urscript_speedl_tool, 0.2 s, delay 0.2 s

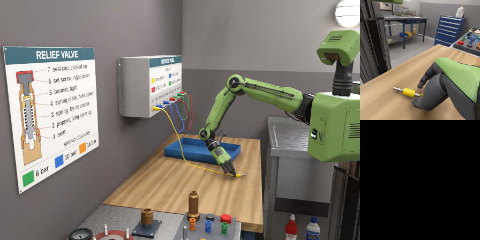R 257 574 1422, 46 89 3, 15 -5 -99, 13, tips 15 27 124, 16 67 126, 6 43 74, -10 40 66. Base. Camera 599, 0 22 98, 100 -1 0

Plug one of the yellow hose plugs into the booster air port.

speedl(in_tool([0.000, 0.000, 0.000, 0.00, 0.00, 0.00]), a=5)
rq_move(220)
set_thumb([0.000, 0.000, 0.000])
set_index([0.000, 0.000, 0.000])
set_middle([0.000, 0.000, 0.000])
set_ring([0.000, 0.000, 0.000])
set_base([0.000, 0.000, 0.00])
